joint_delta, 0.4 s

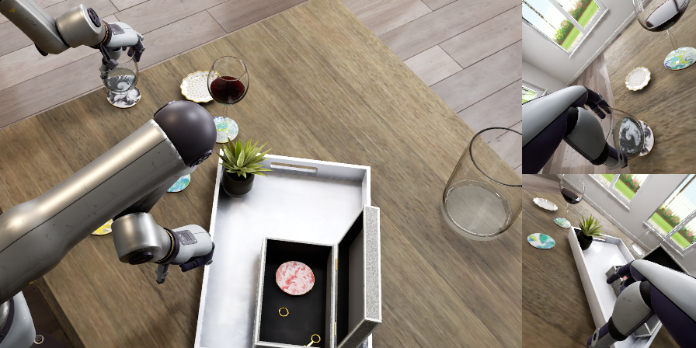R joints 5 62 131 23 -57 -21, 426 -251 147, 0 0 -100, 98 -19 0, 62, tips 17 -6 137, 28 109 138, 5 36 98, -11 31 88. L joints 13 76 76 -139 23 111, 704 262 124, 1 18 -98, -100 0 -1, 76, tips 16 -5 138, 27 -98 138, 6 -97 138, -16 -94 134. Camera -165 -805 1557, 49 34 -80, 67 -73 10

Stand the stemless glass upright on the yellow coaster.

R500500500500500500499t500499500i500500500m500500500r500500500 L482474602432565594485t502473499i498520499m500510499r500500500
